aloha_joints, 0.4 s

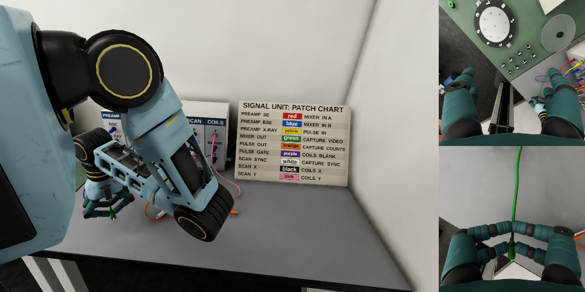R joints -15 24 -24 132 15 -105 119, 288 -170 47, 4 1 -100, 10 -99 0, 0, tips 19 -5 107, 19 6 107, -19 11 107, -19 -11 107. L joints 125 16 -124 69 -50 84 -32, 547 107 361, 0 0 -100, 29 -96 0, 112, tips 19 66 131, 19 -66 131, -19 -66 131, -19 66 131. Torso joints 768. Base. Camera -256 -198 520, 76 -44 -48, -49 -87 3
[2.182, 0.278, -2.166, 1.207, -0.879, 1.460, -0.565, 1.00, 0.019, 0.066, 0.131, 0.019, -0.066, 0.131, -0.019, -0.066, 0.131, -0.019, 0.066, 0.131, -0.262, 0.423, -0.420, 2.307, 0.256, -1.836, 2.079, 0.00, 0.019, -0.005, 0.107, 0.019, 0.006, 0.107, -0.019, 0.011, 0.107, -0.019, -0.011, 0.107, 0.768, 0.000, 0.000, 0.000]

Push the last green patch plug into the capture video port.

[2.183, 0.279, -2.166, 1.208, -0.878, 1.460, -0.565, 1.00, 0.019, 0.066, 0.131, 0.019, -0.066, 0.131, -0.019, -0.066, 0.131, -0.019, 0.066, 0.131, -0.170, 0.747, -0.374, 2.382, 0.623, -1.785, 1.395, 0.00, 0.019, 0.004, 0.099, 0.019, -0.008, 0.094, -0.019, -0.004, 0.095, -0.019, 0.003, 0.095, 0.768, 0.000, 0.000, 0.000]
